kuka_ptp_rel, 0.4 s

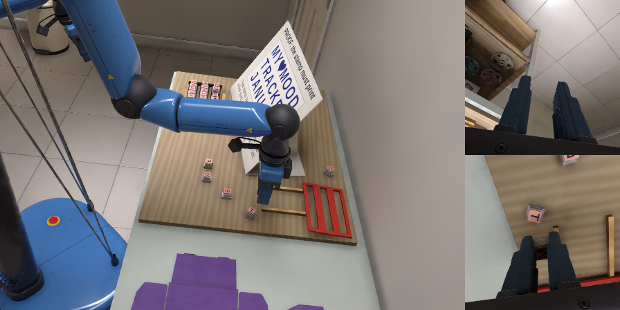R joints 58 14 86 0 -100 -8, 316 -594 91, 0 -1 -100, 77 64 0, 17. L joints -21 -29 133 -2 -89 7, 297 140 127, 25 -6 -97, 23 97 0, 28. Torso joints 772. Base. Camera -299 -960 839, 59 46 -67, 69 -71 12

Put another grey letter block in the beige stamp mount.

R: PTP_REL {A1 -12.88, A2 -6.65, A3 9.72, A4 0.11, A5 -3.15, A6 -10.22}
R: GRIP(0.0)
L: PTP_REL {A1 -0.24, A2 -0.08, A3 0.07, A4 -0.10, A5 0.02, A6 0.22}
